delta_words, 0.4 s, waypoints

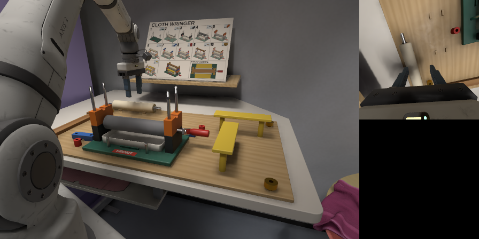R -191 198 822, 0 100 -2, -48 -1 -88, 56. Camera 299, -1 36 93, 100 2 0

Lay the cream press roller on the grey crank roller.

R left 18 down 16 away 36 tipaway 1 ccw 9
